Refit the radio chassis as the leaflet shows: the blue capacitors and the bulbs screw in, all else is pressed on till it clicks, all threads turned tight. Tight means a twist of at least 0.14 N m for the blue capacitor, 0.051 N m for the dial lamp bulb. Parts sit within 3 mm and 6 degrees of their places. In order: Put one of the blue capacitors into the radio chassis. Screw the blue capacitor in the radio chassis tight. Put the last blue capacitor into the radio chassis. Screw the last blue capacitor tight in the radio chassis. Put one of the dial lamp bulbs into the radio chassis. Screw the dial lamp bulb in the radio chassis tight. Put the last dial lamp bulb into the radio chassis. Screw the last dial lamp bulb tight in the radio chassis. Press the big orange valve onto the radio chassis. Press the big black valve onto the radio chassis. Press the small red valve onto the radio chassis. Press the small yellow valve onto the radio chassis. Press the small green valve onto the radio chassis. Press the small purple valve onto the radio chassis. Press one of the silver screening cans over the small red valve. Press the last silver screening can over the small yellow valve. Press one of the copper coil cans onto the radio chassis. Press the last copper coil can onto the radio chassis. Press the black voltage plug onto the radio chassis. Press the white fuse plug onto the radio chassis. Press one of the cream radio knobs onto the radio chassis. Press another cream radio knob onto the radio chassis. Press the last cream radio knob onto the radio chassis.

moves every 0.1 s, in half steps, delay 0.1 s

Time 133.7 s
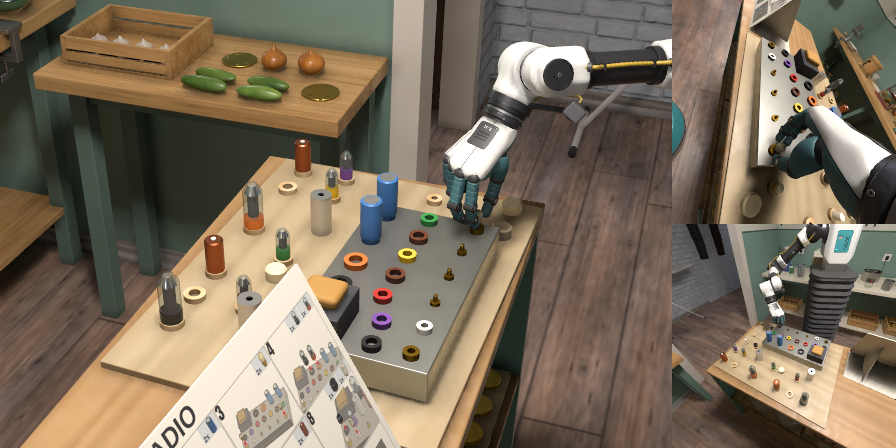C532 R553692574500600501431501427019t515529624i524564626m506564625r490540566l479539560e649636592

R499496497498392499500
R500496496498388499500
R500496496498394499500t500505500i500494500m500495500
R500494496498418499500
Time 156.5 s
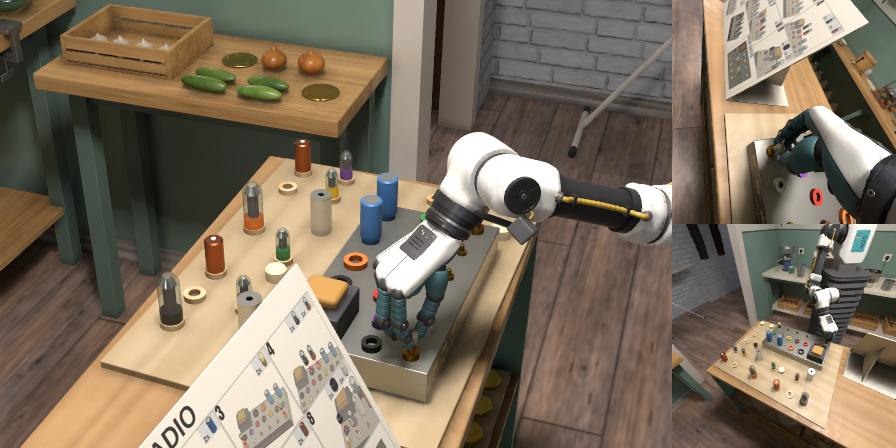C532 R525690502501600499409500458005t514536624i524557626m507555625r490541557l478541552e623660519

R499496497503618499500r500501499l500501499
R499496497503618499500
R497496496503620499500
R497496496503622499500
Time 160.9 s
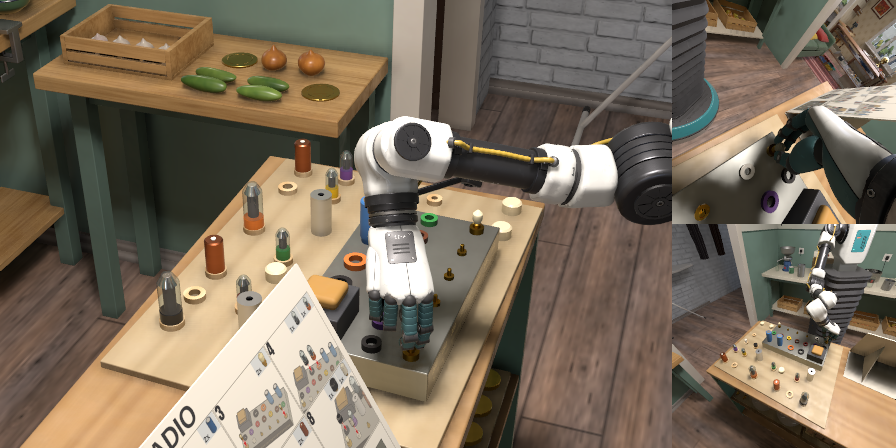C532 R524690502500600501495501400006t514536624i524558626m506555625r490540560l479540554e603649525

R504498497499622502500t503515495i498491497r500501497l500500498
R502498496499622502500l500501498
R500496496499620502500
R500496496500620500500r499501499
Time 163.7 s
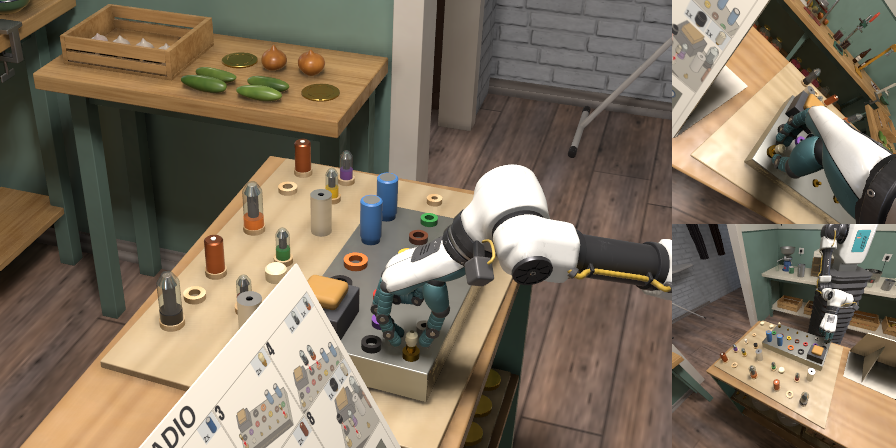C532 R524691502500600501400500507019t515530624i523564626m506564626r490541564l479539558e625662507

R501496498498384499500r500499501l500500501
R501496498498382499500
R501496498498380499500
R501496498498378499500
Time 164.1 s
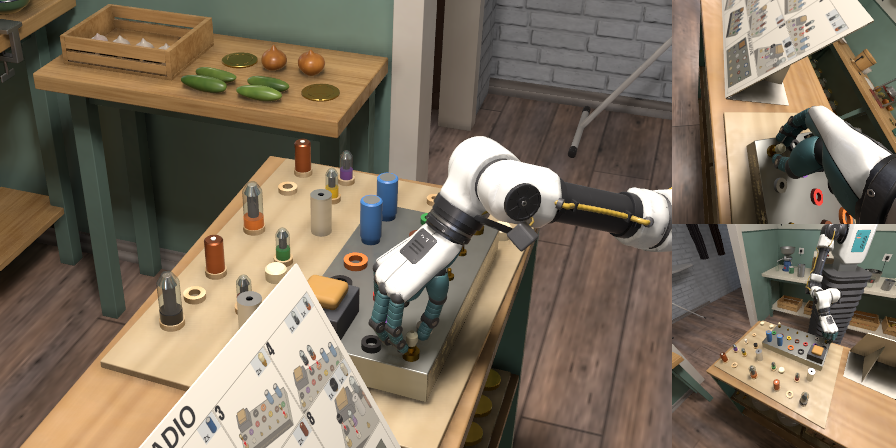C532 R524691501500600502424501435019t515530624i523564626m506564626r490540566l478539560e617656524

R501496498496378498500
R501494498496378498500
R501494498498382499500t500505500i500495500m500494500
R502492496498408499500
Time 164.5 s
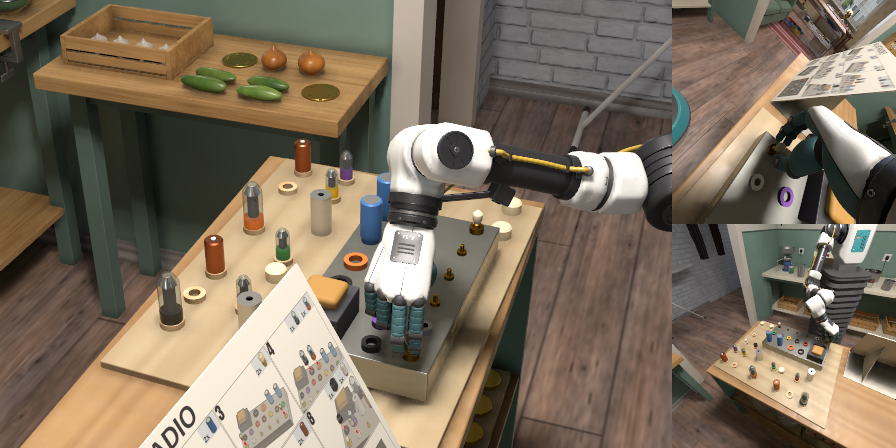C532 R524691502499600501485501401019t515530624i523564626m506564626r490540566l478539560e604649524

R504494497499440497500t500505500i500494500m500494500
R505494498499470497500t500504500i500494500m500494500
Rt500499500i500499500m500494500
Ri500500499m500494499
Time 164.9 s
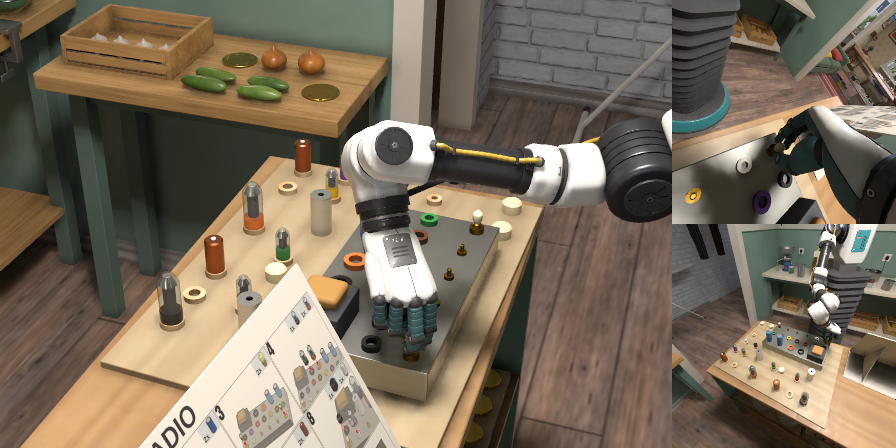C532 R524691501500600500532500405009t515534625i524559626m506557626r490540566l478539560e592641517

Rt501506498i499495498m500498498
Rt501511497i499492498m500496497r500501498l501501498
Rt501516496i499491498m499494496r500500497
Rt501511497i499493498m499495497l501500497
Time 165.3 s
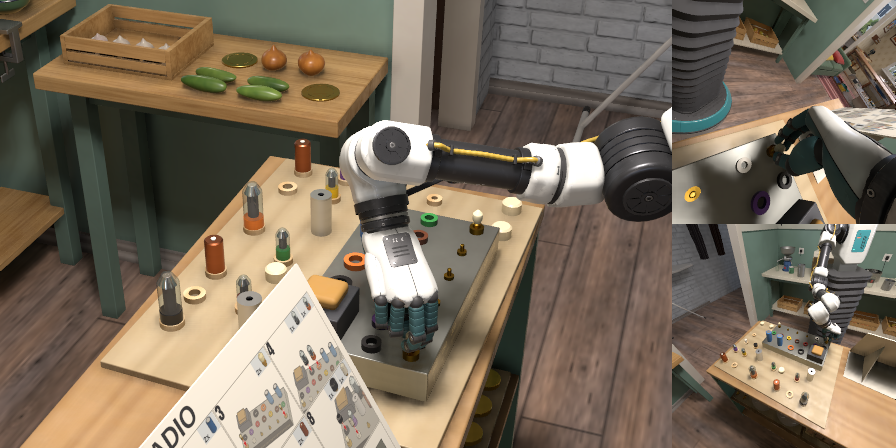C532 R524691501500600499533499405007t515534624i524558626m507555626r490540565l479539559e591641517

R503496499502508501500r500500497l500500497
R503496499502522501500r500500497
R503498499502550501500r500500497l500500498
R503498499500584500500m500496499r500500497l501501498
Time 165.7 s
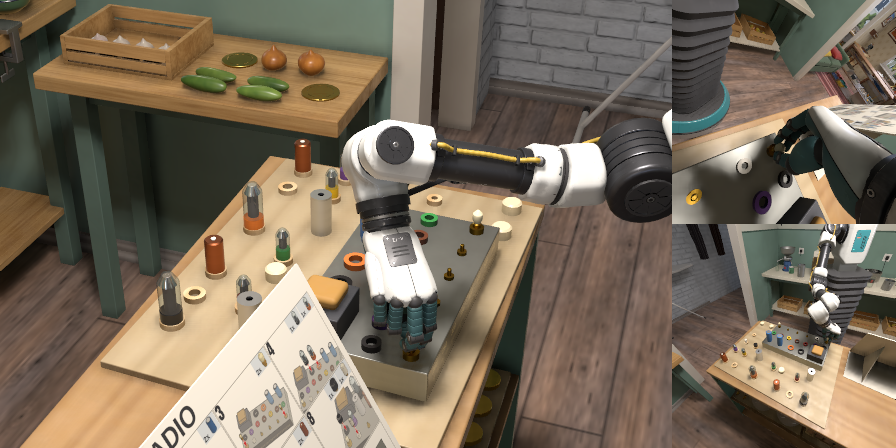C532 R524691501500600500523500403005t514535624i524557626m506554625r490540561l479540555e595644520

R503498499500608500500t502511497i498492498l501501498
R503498499499620502500t502513496i498491497m500496498r500501497l500501498
R504498497499622502500t502514495m500495497l500500498
R504498497499622502500i497490496l500500498
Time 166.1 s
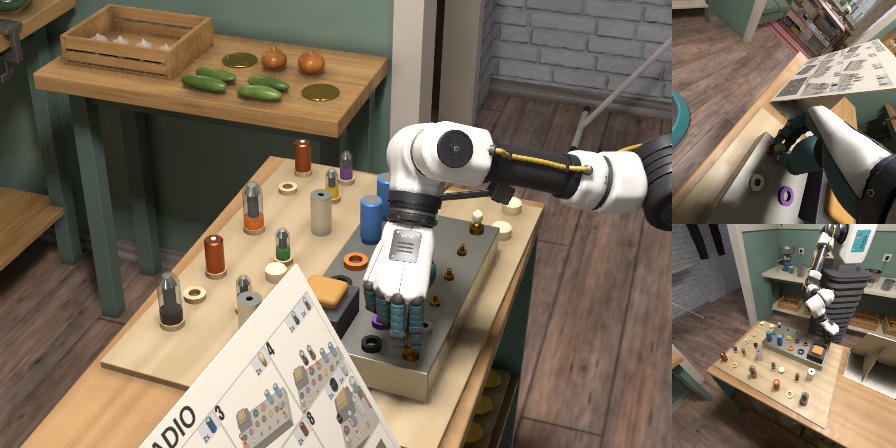C532 R524691502500600501454501411005t514535624i525557626m506554625r491541558l479541553e613654526

R502498496500620500500t503514495m500495498r499501499l500501499
R502496496500620500500l500501499
R500496496502618501500
R500496496502616501500t504515495m500496498r500502499
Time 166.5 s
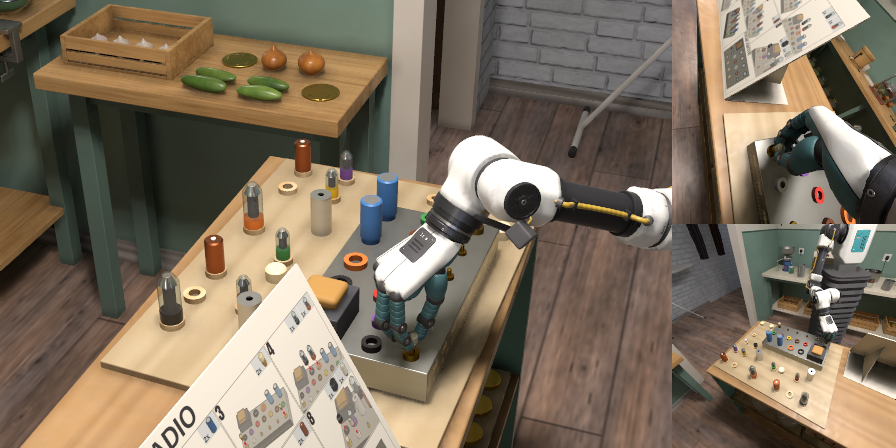C532 R525691502501600499404501471005t514535624i524557626m506554625r490542557l478541551e625661512

R500496496502616501500
R499496497503620499500
R499496497503622499500
R499496497503620499500
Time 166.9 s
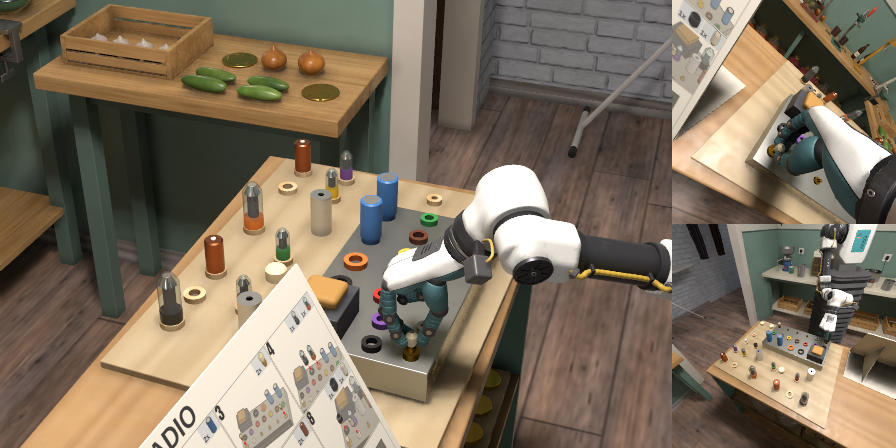C532 R525691502501600499408501538005t514535624i524557626m506553625r490543556l478542551e625661497

R497496496503622499500
R497496496503622499500
R497496496503610499500m500497499
R497494496503584499500
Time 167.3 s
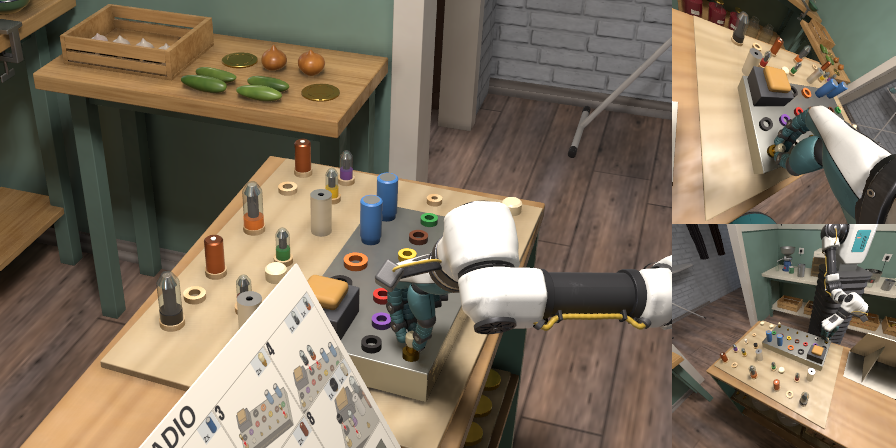C532 R525691502500600499464501593005t513535624i524556626m506553625r490543556l478542551e613655486

R498494499502552501500t503510497i499494498m500498499
R498496499500524500500t501501500i500499500m500499500
R498498499500502500500t500498500i500502500m500501500
R496498498500482500500t501496500i500504500m500504500
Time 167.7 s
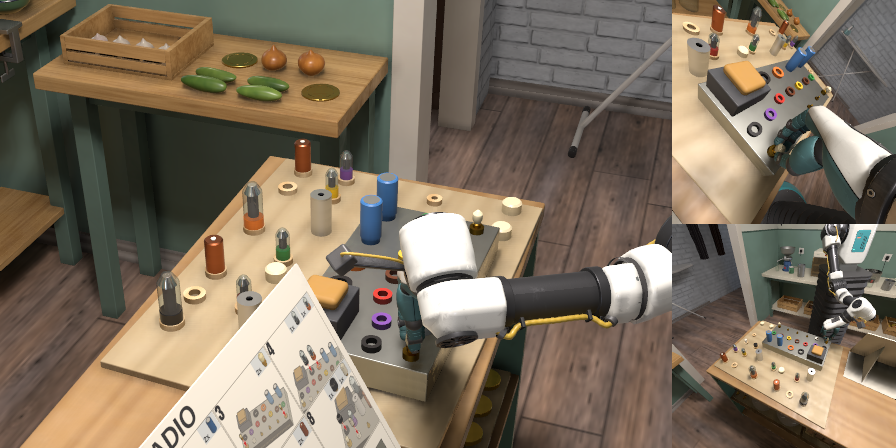C532 R525691501500600500505500600007t513533624i524557626m506554625r490543556l478542551e604649484

R497498496500456500500t501494500i500508500m500509500r500499501l500499501
R497496496500422500500t502495500i500507500m500511501r500499502l501498503
R502498496500394500500t501499500i500504500m500509500r500498506l500498505
R505496498500380500500m500503500r500499504
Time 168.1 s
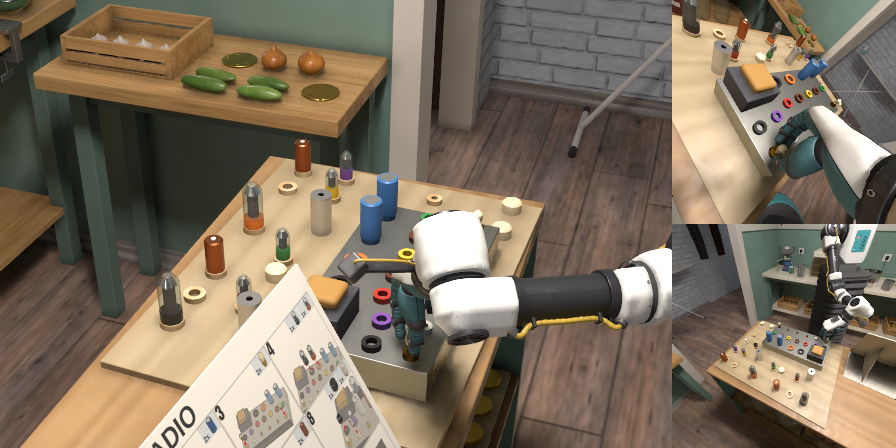C532 R524691501500600500469501595021t514528624i524564626m506563625r490542558l479540553e613655486

R504496500502378501500t501502500r500499507
R503496499502378501500m500498500r500499505l501500502
R501496498499380502500r500499503
R501496498499380502500r500500502l500500502
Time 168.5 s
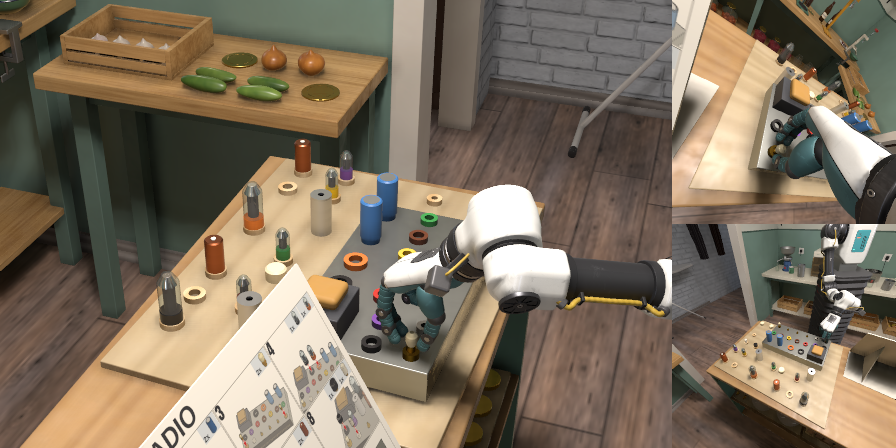C532 R524691501501600501410500543020t515529624i524564626m506564625r490540565l479539557e625661497

R501496498499382502500r500500501l500500502
R501498498500382500500
R502496496498382499500
R502496496498382499500l500500501
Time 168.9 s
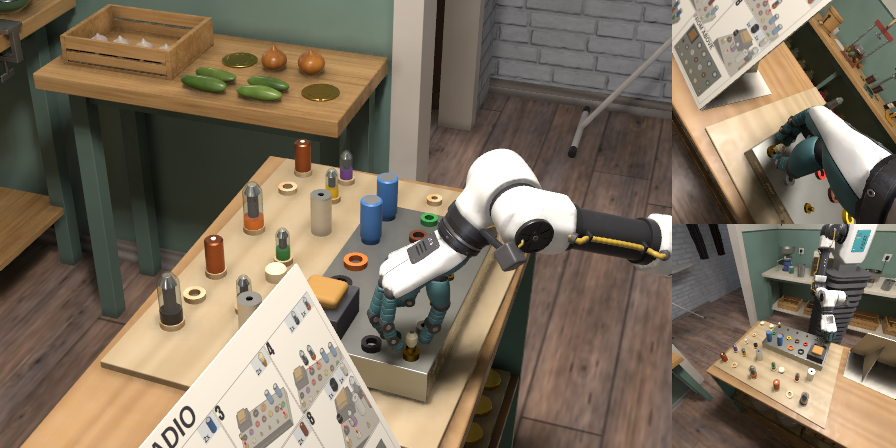C532 R524691502500600502406500467019t515529624i524564626m506564625r490540566l479539559e623660517

R501496498498380499500
R501496498498378499500
R501496498496378498500
R501494498496378498500
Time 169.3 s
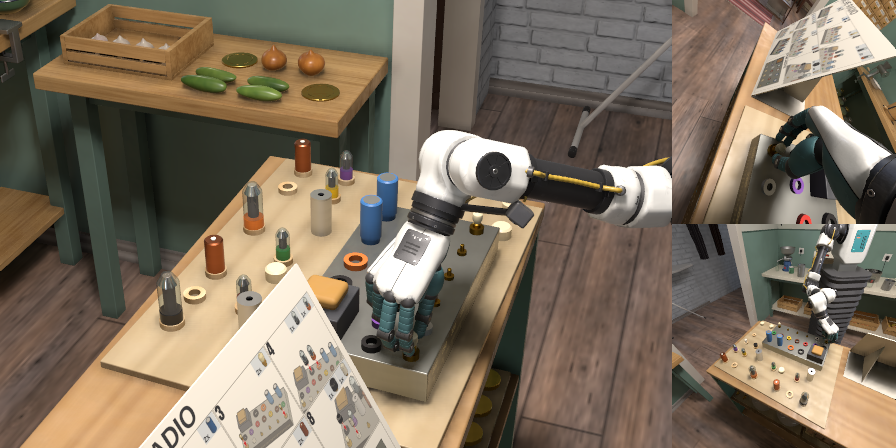C532 R524692502500600502449501414019t515529624i524564626m506564625r490540566l478539560e613654526

R501494498498384499500t500505500i500494500m500496500
R502492496498410499500
R505494496499440497500t500505500i500493500m500496500
R505494498499470497500t500505500i500497499m500495500
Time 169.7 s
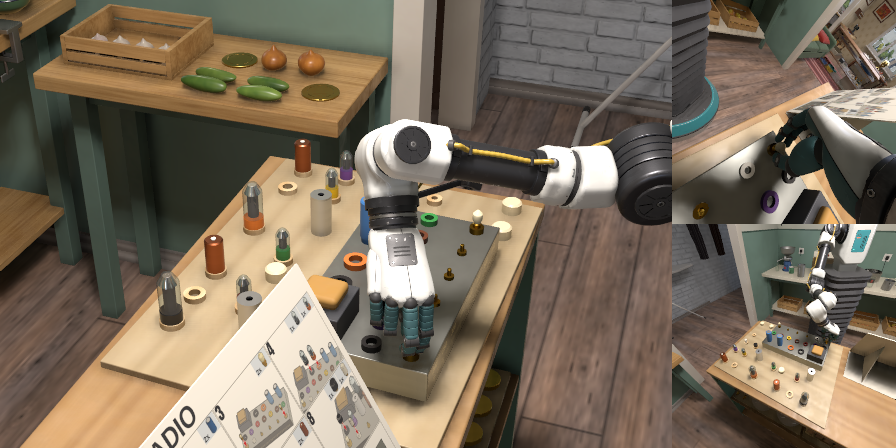C532 R524691501499600500525500403012t515533625i524560626m506560625r490540566l478539560e593642518

Rt500500499i500499499
Rt500500499m500495500
Rt500503499i499498500m501500500
Rt501509498i499496499m500498498r500500499l501500499
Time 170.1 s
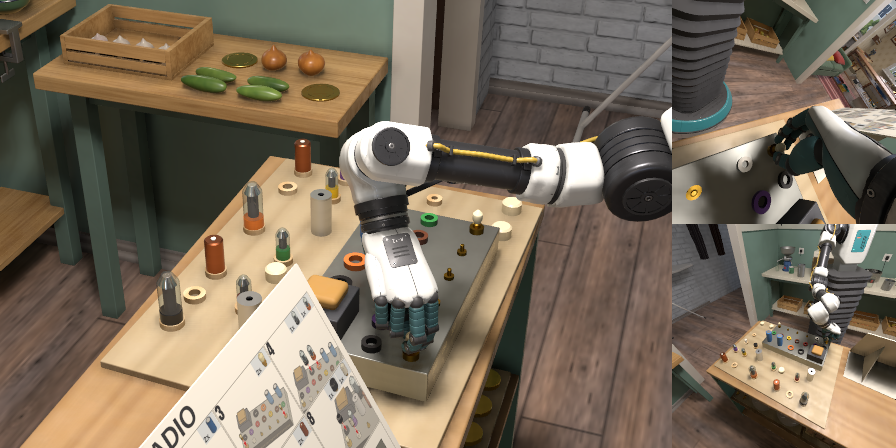C532 R524691501500600499533499406010t515533624i524559625m506557626r490540566l478539560e591641517

Rt501513497i499494498m500496497r500500497l501500497
hold
R504496497502510501500r500500497l501500497
R504496497502524501500t501510497r500500497l501500498
R504496497500554500500r500500497l500500498
